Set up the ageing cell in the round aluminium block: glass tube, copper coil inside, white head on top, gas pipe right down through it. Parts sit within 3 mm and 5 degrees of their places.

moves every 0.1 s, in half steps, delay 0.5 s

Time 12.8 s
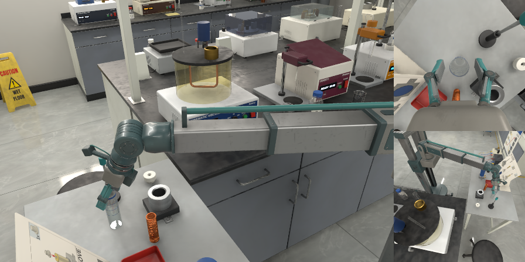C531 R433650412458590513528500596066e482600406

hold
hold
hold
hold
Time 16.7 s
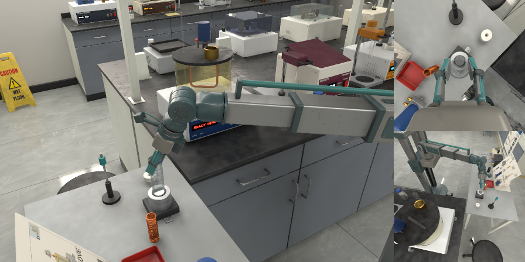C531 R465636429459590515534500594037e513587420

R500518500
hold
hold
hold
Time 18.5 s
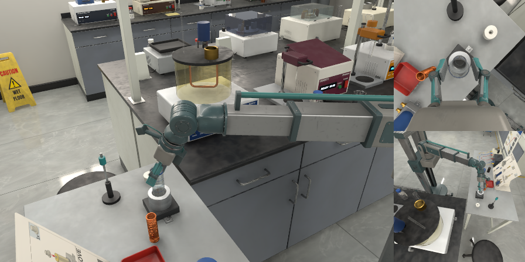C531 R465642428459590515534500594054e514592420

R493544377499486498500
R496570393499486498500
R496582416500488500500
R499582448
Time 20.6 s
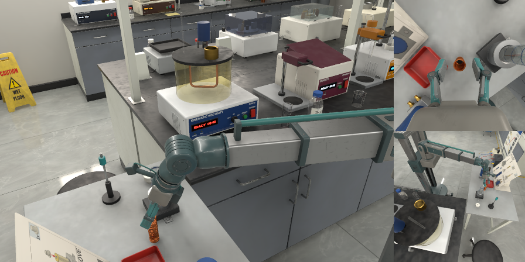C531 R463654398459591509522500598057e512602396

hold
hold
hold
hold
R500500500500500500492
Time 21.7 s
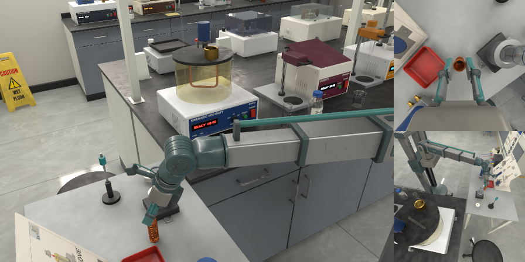C531 R463654398459591509522500598027e511603396

R500458500
R500430500
R500410500
R501392502500502500500
R501380504500504500500
R502374514500508500500
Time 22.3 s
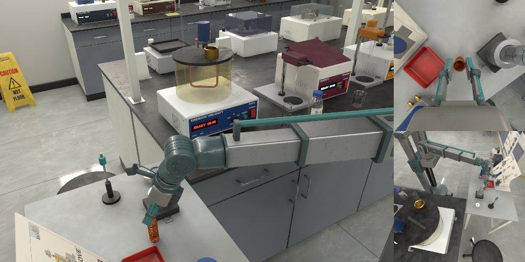C531 R463653398459591509522500598027e511600396

R502376529500510500500
R503386553500512500500
R504402578500512500500
R505422601500512500500
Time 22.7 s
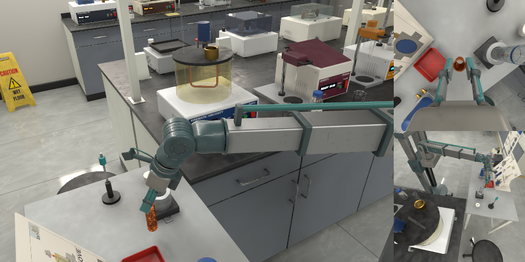C531 R464637399459591509522500597027e511586396

R506442611500510500500
R506466607500508500500
R507488594500506500500
R505514565
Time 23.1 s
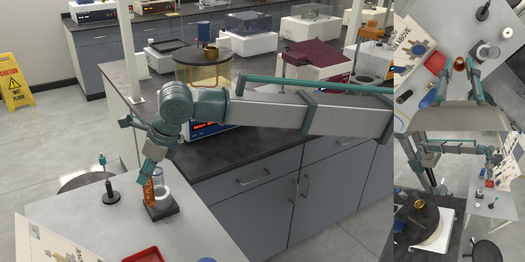C531 R464617404460591511528500596027e511569402

R501530539
R501526516
R500514506
R501504502
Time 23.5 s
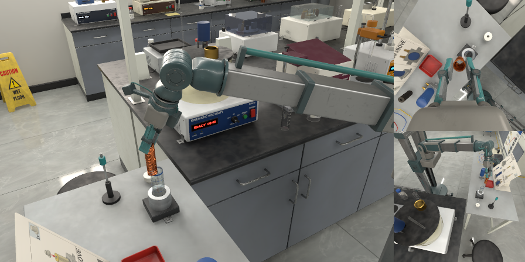C531 R465608422461591513533500594027e512562416

hold
hold
hold
R500506500
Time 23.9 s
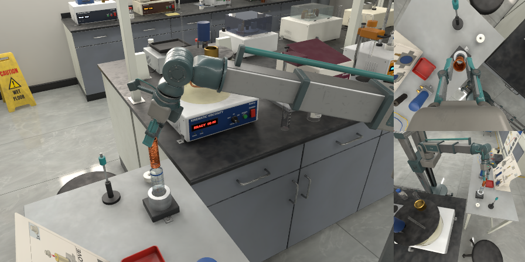C531 R465612428461591514534500594027e512566420

R500514500
R500520500
R500522500
R500524500
R500526500
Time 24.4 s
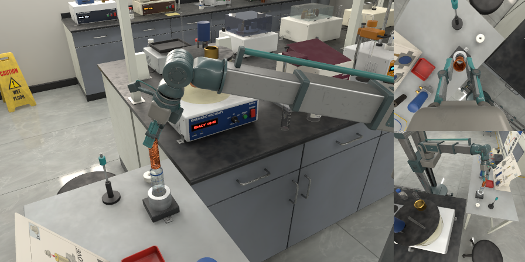C531 R465612428461591514534500594027e512566420

R502534499
R502540499
R502548499
R500552500
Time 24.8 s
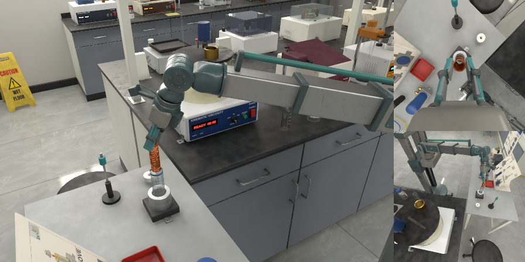C531 R465616428461591514534500594027e512569420

R500552500
R500548500
R500542500
R500532500
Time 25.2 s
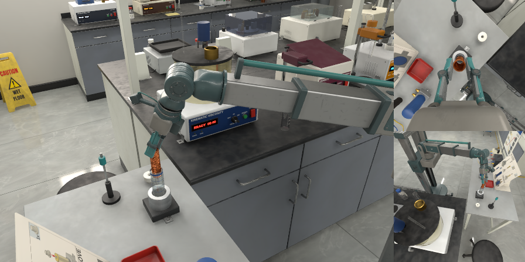C531 R465622428461591514534500594027e512575420

R500522500
R500516500500502500523
hold
hold
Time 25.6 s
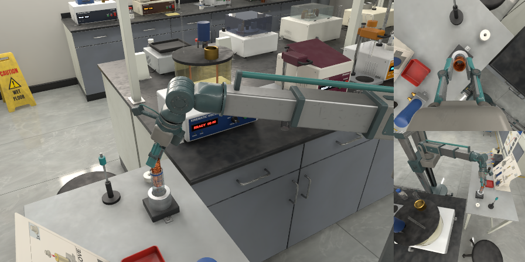C531 R465631428461591514534500594027e512582420

hold
hold
hold
hold
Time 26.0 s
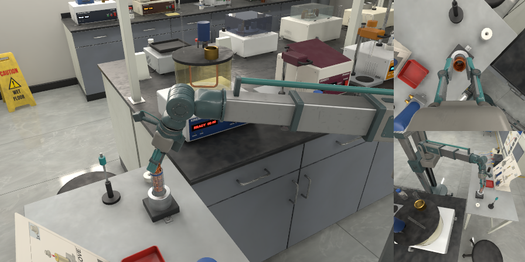C531 R465634428461591514535500594028e512585420

hold
R499478504
R494460516
R483464547500504500500
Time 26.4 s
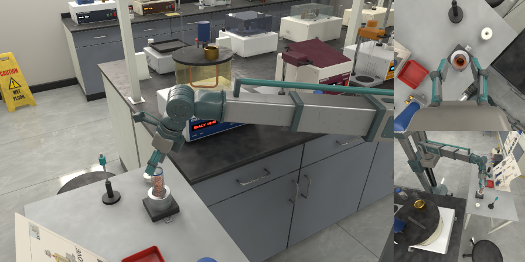C531 R465634428461591514535500594050e512585420

R468484582500506500522
R457506609501510502500
R452520620501510502500
R455538617501512502500
R459560608501512502500
R467588585502512501500
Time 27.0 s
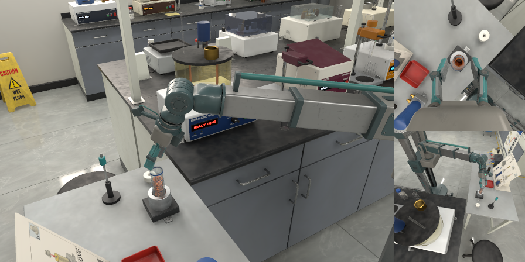C531 R464629432461591515536500593050e510581425

R476606561502512501500
R487614535
R494608516500506500500
R499592504
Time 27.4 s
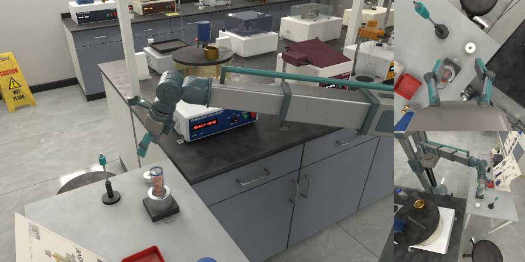C531 R456633452461591517541501591072e502586441

R500572500500502500500
R500544500
hold
hold
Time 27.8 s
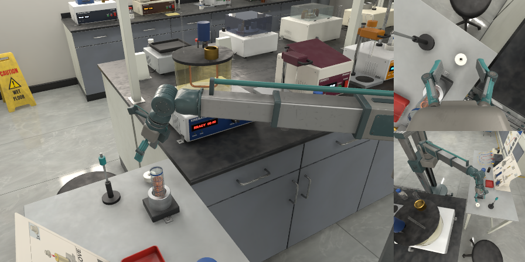C531 R452650462462590520547500588072e499601447

hold
hold
R502514499
R502528499
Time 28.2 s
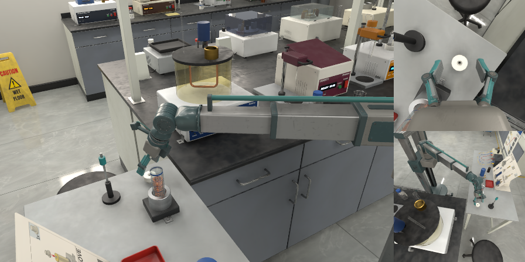C531 R452662462462590520548500588072e498610447

R502542499
R500546500
R500540500
R500528500
R500518500
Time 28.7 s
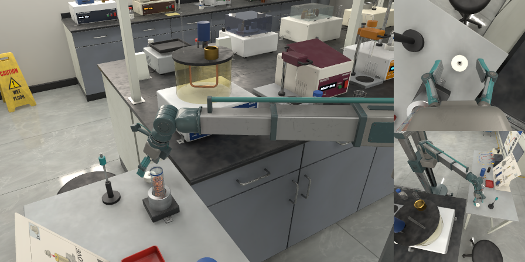C531 R453663462462590520548500588072e499611447

hold
hold
R500500500500500500465
hold
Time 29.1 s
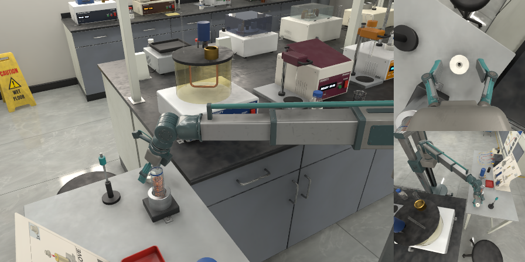C531 R453670462462590520548500588072e499617447

R500500500
hold
hold
hold
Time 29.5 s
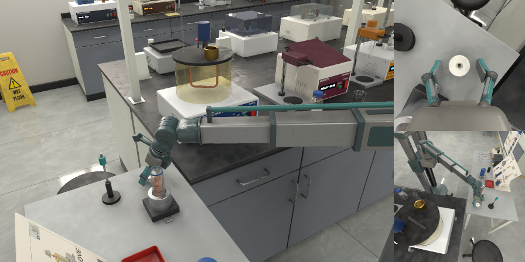C531 R453671462462590520548500588072e499618447

hold
hold
R500500500500500500492
hold
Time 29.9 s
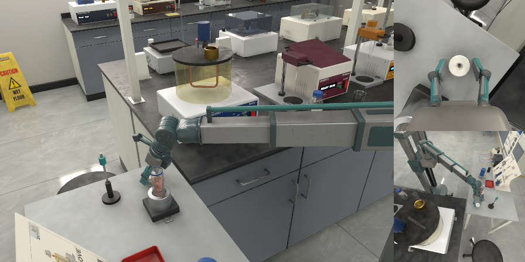C531 R453671462462590520548500588044e499618447

hold
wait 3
R500480500
R500458500
R500428500
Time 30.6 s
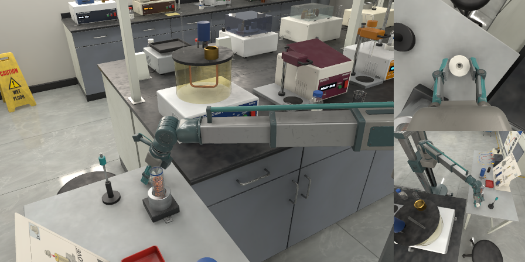C531 R453671462462590520548500588043e499618447

R501408498500498500500
R502388493500496500500
R506378484500494500500
R513376467500492500500
R520384446500490500500
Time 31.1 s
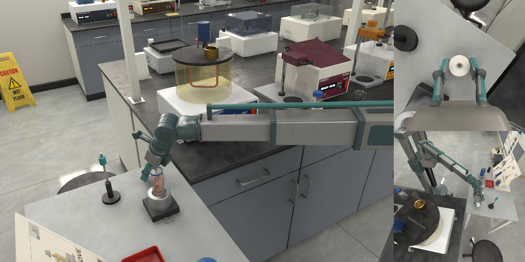C531 R453666462462590520548500588043e499613447

R530400424500488500500
R537416408500488500500
R540428396500490500500
R541440392500490500500
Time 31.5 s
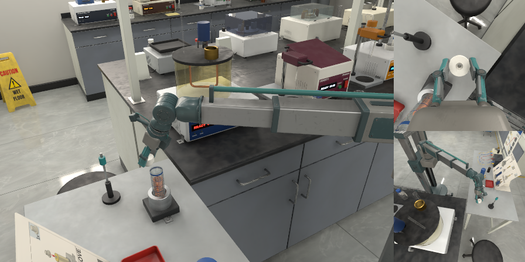C531 R453647460462590519545500589043e500596445

R541458398500492500500
R536478410500492500500
R525504436
R514524463
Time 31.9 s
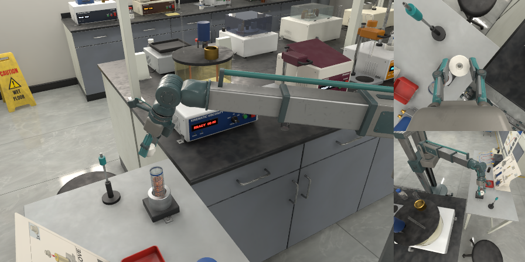C531 R459631446460590517539500592043e506583434

R506526484
hold
hold
hold
